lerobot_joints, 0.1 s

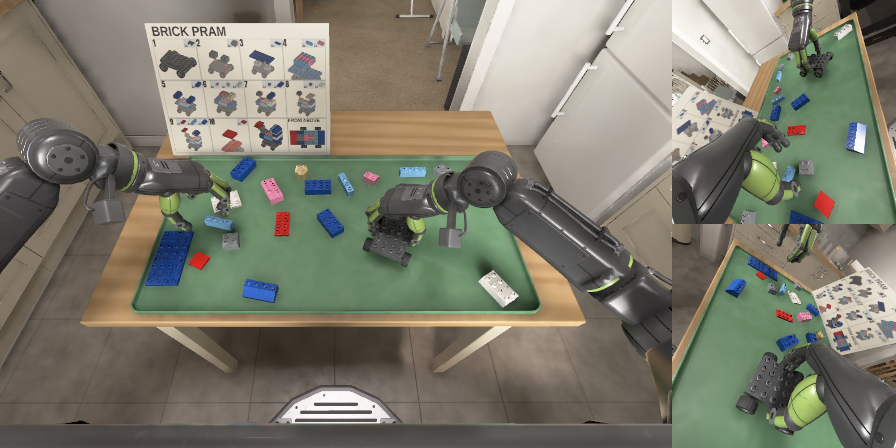R joints 37 42 -46 110 65 -68 -16, 436 -114 68, 0 0 -100, 44 90 0, 58, tips 15 10 124, 24 83 125, 7 83 125, -10 42 56, -22 42 51. L joints 29 57 -24 115 78 -74 -18, 428 234 141, 0 0 -100, -57 82 0, 50, tips 15 -14 124, 24 -79 125, 6 -79 125, -10 -40 66, -21 -39 59. Torso joints 457. Base. Head 0 55. Camera 95 0 595, 57 0 -82, 0 -100 0
{"right_j1.pos": 36.8, "right_j2.pos": 41.6, "right_j3.pos": -45.8, "right_j4.pos": 109.8, "right_j5.pos": 64.9, "right_j6.pos": -68.0, "right_j7.pos": -16.2, "right_grip.pos": 61, "right_thumb_x.pos": 14.9, "right_thumb_y.pos": 10.1, "right_thumb_z.pos": 124.2, "right_index_x.pos": 23.6, "right_index_y.pos": 83.1, "right_index_z.pos": 125.2, "right_middle_x.pos": 6.5, "right_middle_y.pos": 83.5, "right_middle_z.pos": 125.1, "right_ring_x.pos": -10.3, "right_ring_y.pos": 42.1, "right_ring_z.pos": 56.0, "right_little_x.pos": -21.9, "right_little_y.pos": 41.8, "right_little_z.pos": 50.7, "left_j1.pos": 29.0, "left_j2.pos": 56.7, "left_j3.pos": -24.1, "left_j4.pos": 115.5, "left_j5.pos": 78.3, "left_j6.pos": -74.3, "left_j7.pos": -18.3, "left_grip.pos": 52, "left_thumb_x.pos": 15.1, "left_thumb_y.pos": -14.2, "left_thumb_z.pos": 124.3, "left_index_x.pos": 23.8, "left_index_y.pos": -79.0, "left_index_z.pos": 125.5, "left_middle_x.pos": 5.8, "left_middle_y.pos": -79.5, "left_middle_z.pos": 125.4, "left_ring_x.pos": -10.0, "left_ring_y.pos": -40.5, "left_ring_z.pos": 66.3, "left_little_x.pos": -21.0, "left_little_y.pos": -39.0, "left_little_z.pos": 59.3, "t1.pos": 456.7, "forward.pos": 0.0, "left.pos": 0.0, "turn_left.pos": 0.0, "pan.pos": 0.0, "tilt.pos": 55.1}

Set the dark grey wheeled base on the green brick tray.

{"right_j1.pos": 39.9, "right_j2.pos": 35.4, "right_j3.pos": -50.2, "right_j4.pos": 108.5, "right_j5.pos": 67.3, "right_j6.pos": -71.0, "right_j7.pos": -22.9, "right_grip.pos": 46, "right_thumb_x.pos": 16.2, "right_thumb_y.pos": 32.9, "right_thumb_z.pos": 121.2, "right_index_x.pos": 22.5, "right_index_y.pos": 70.6, "right_index_z.pos": 124.2, "right_middle_x.pos": 6.3, "right_middle_y.pos": 73.7, "right_middle_z.pos": 123.1, "right_ring_x.pos": -10.7, "right_ring_y.pos": 42.4, "right_ring_z.pos": 55.6, "right_little_x.pos": -21.6, "right_little_y.pos": 41.8, "right_little_z.pos": 50.6, "left_j1.pos": 29.0, "left_j2.pos": 56.8, "left_j3.pos": -24.0, "left_j4.pos": 115.5, "left_j5.pos": 78.4, "left_j6.pos": -74.3, "left_j7.pos": -18.4, "left_grip.pos": 53, "left_thumb_x.pos": 15.2, "left_thumb_y.pos": -14.3, "left_thumb_z.pos": 124.1, "left_index_x.pos": 23.8, "left_index_y.pos": -79.1, "left_index_z.pos": 125.5, "left_middle_x.pos": 5.8, "left_middle_y.pos": -79.7, "left_middle_z.pos": 125.4, "left_ring_x.pos": -9.3, "left_ring_y.pos": -40.5, "left_ring_z.pos": 66.1, "left_little_x.pos": -21.4, "left_little_y.pos": -39.0, "left_little_z.pos": 58.9, "t1.pos": 456.7, "forward.pos": 0.0, "left.pos": 0.1, "turn_left.pos": 0.0, "pan.pos": 0.1, "tilt.pos": 55.0}
